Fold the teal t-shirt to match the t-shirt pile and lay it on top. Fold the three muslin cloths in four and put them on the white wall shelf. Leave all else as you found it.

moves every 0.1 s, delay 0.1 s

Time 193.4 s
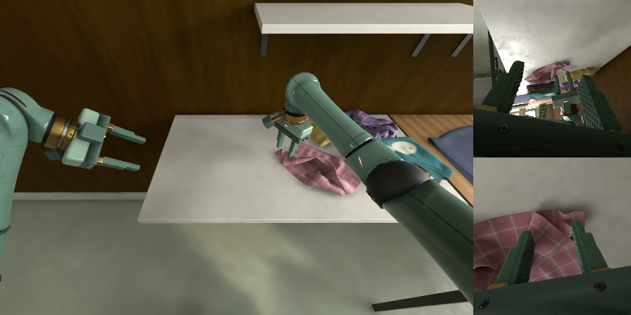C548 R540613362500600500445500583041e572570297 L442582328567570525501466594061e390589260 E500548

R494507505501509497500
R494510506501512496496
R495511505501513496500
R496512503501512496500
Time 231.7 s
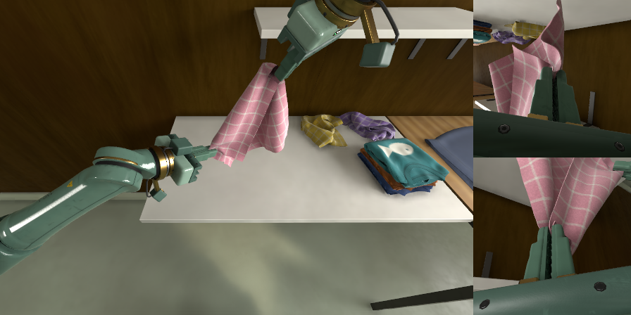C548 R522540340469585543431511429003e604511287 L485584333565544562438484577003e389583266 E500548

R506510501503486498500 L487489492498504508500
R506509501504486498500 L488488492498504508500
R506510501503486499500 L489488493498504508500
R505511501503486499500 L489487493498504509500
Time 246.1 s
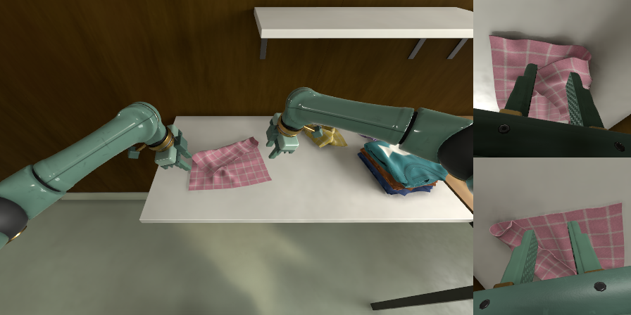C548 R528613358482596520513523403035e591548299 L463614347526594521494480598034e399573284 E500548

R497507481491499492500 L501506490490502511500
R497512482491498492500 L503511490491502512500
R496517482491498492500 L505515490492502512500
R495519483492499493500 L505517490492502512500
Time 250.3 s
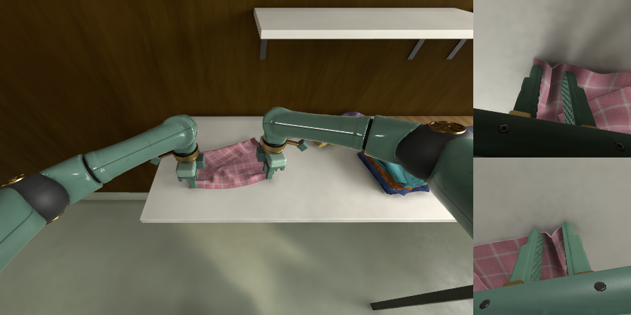C548 R526628349500600501518501402022e579553302 L466628339500600500497500600023e411573292 E500548

hold
R501503499500500500495 L499503499500500500495
hold
hold
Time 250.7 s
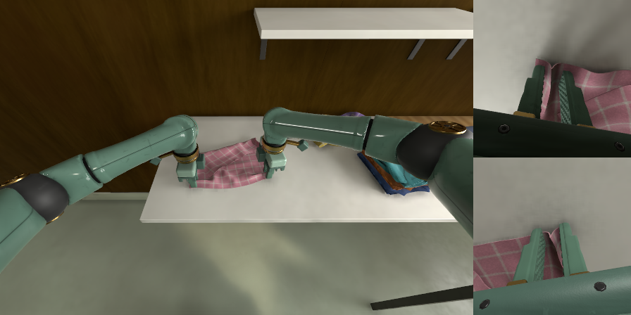C548 R526628348500600501518501402018e579553302 L466628339500600500497500600018e411573292 E500548

L500504500499500500500
R500503500499500500495 L500504499499500500495
L499503499
hold
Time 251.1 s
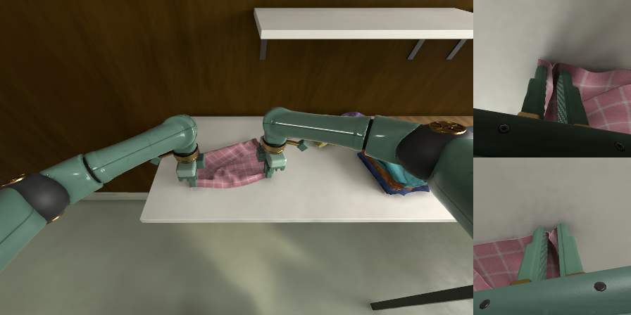C548 R526628349499600500518500402013e579553302 L466628339500600500497500600013e411573292 E500548

hold
R501503499500500499497 L499504499500500500496
R501503499500500499505
R501503500500500500509
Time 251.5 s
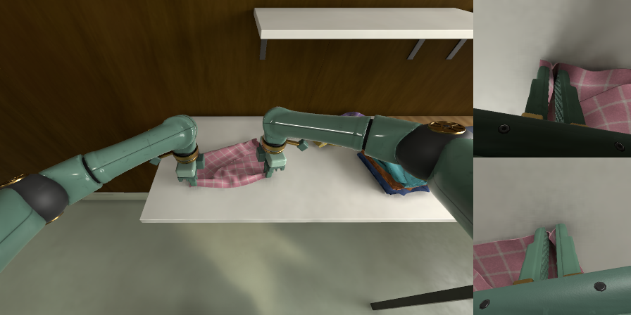C548 R526628349500600500518500402008e579553302 L466628339500600500497500600009e411573292 E500548

R500504500
R500503500500500500497 L500503499499500501497
hold
R501503500500500499504 L499504500500500500504
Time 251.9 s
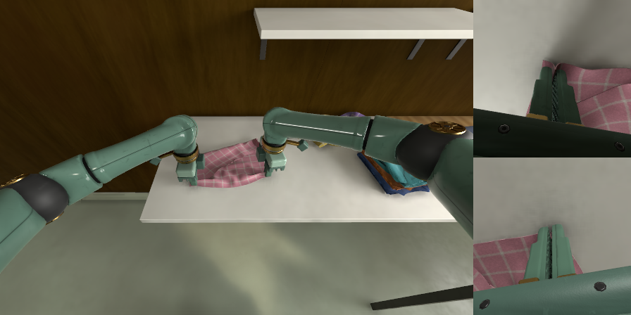C548 R526628349500600501518501402003e579553302 L466628339500600500497500600003e412573292 E500548

R501504499
R501503499500500500495 L499504499500500500495
hold
hold
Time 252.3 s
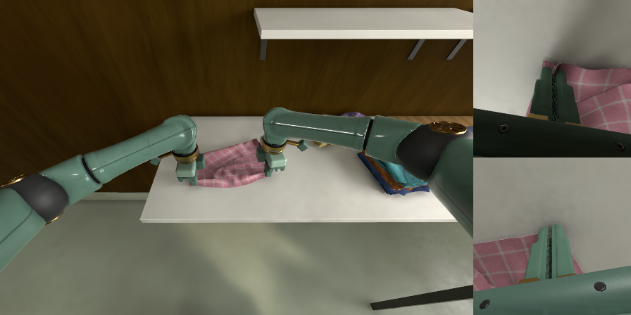C548 R526628348499600501518501402002e579553302 L466628339500600501497499600003e411573292 E500548

R500504500
L500503500
hold
R501503500 L500504499
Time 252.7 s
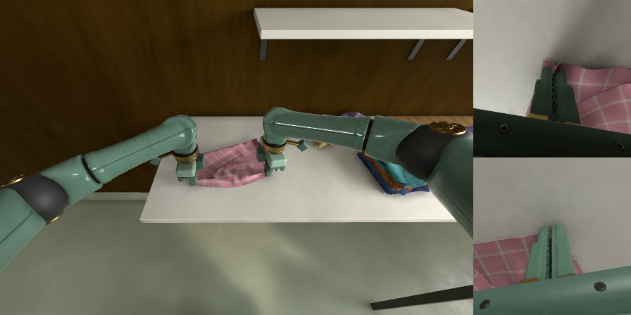C548 R526628349499600501518501402002e579553302 L466628339500600501497499600003e411573292 E500548

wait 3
R500501500499501499500 L499501500
R500498501 L499499500499500500500
R500493502499502499500 L499494501
R500488502500503500500 L499488501
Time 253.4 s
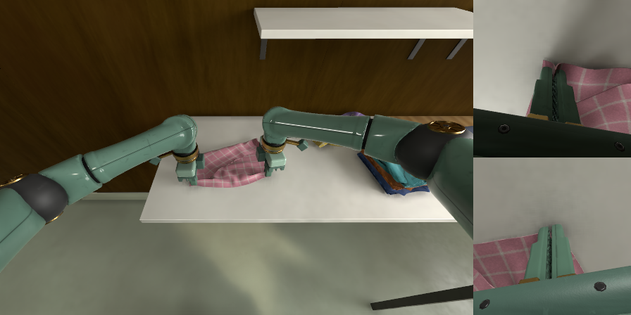C548 R526627348500600500517500402002e578552302 L466628339500600500497500600003e411572292 E500548

R499484500500503501500 L499483502499499500500
R499482499500502501500 L499482501499499499500
R499480499501502502500 L499480501500500498500
R499478498501502502500 L498478501500500498500
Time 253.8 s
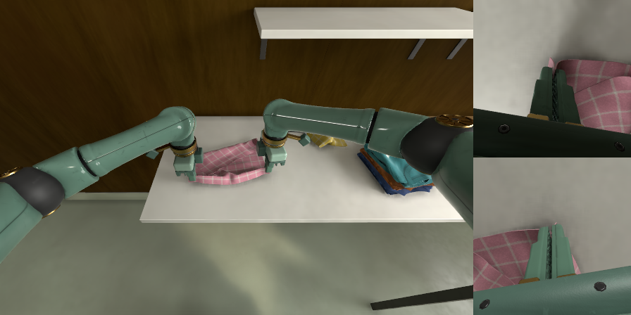C548 R526621349499600500514500401002e580548302 L465621340501600499496501600003e410568293 E500548

R499476496501502502500 L498475501500500498500
R499475496501502502500 L497474501500500498500
R499474496501502502500 L497473501500500498500
R498473496500501502500 L497473501500500498500
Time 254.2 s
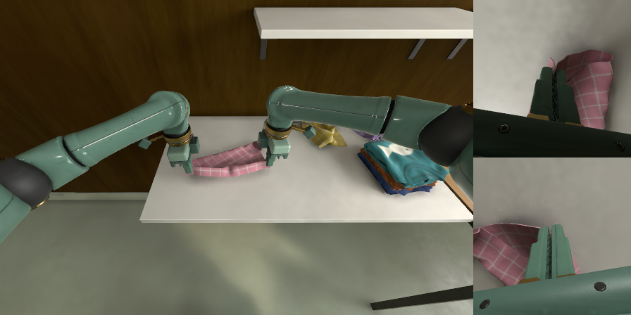C548 R526611348496600502511503401002e584543302 L464611340504600500496500600003e407562294 E500548

R499472496500501503500 L497473501500500498500
R499473495501502503500 L498473500499500498500
R499473495501502502500 L498473500499500498500
R499474495500502502500 L498473500500500498500
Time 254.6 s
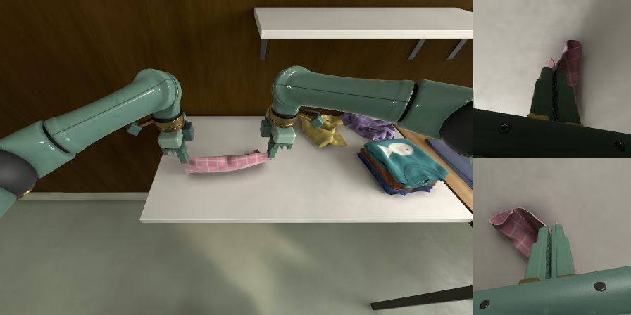C548 R525600346492600504508504400002e588537301 L463600341507600499496501600003e405556295 E500548

R498475495 L498475499500500498500
R499476495499502501500 L499476498500501498500
R499476494 L499475498
R499476493499502501500 L498475497500501499500
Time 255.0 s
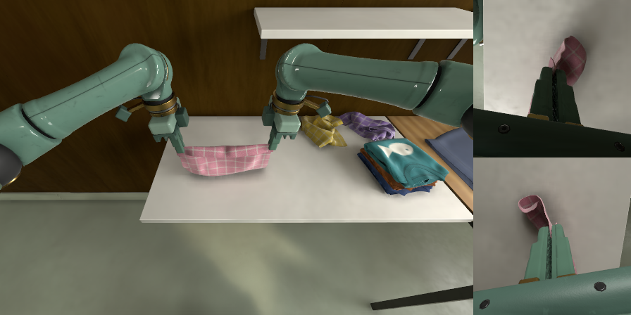C548 R525589344491600503506504400002e589531300 L463589340509600500497501600003e403549296 E500548

R499476492 L499476496500501499500
R499476492499501501500 L499476495
R499476492499501501500 L499476495500501499500
R499476491498502501500 L499476494e498488500
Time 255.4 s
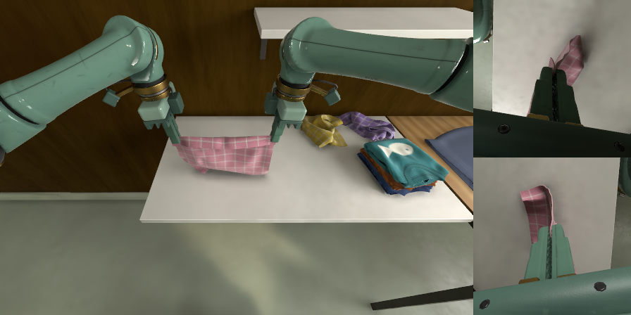C548 R524579341489599503504503400002e591525299 L462579339510599500498500600003e401543296 E500548

R499476490498502501500 L499476493499501499500
R499475490499502501500e502481495 L499476493499501499500
R499476490499502501500 L499476493500501499500
R499476489 L499476492500501499500
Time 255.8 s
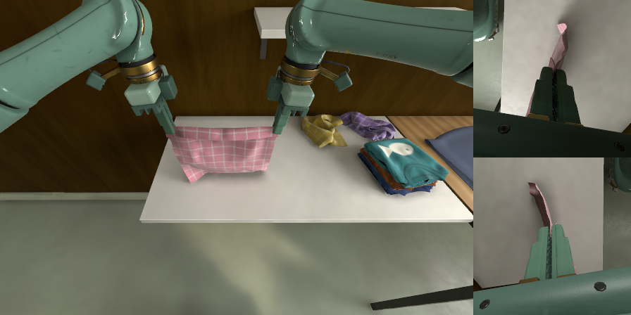C548 R524569337488599501502502400002e591518297 L462569336512599499499501600003e400537295 E500548

R499476489499501501500 L499476491500501499500
R500477489499501501500 L500477491500501499500
R500482490499501501500 L500481492500501499500
R499487493499501500500 L500486494
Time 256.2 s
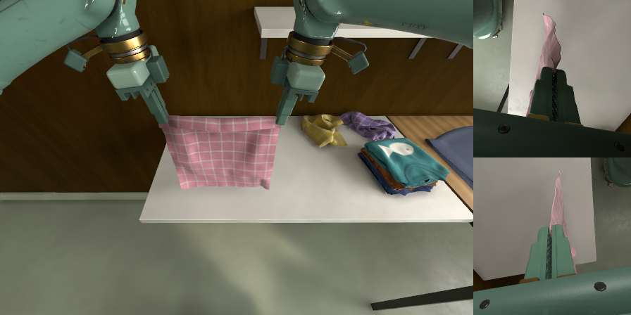C548 R524559333487599500500500400002e593512294 L461560333513599499501500600003e399530294 E500548

R499493496499501500500 L499493497
hold
hold
hold
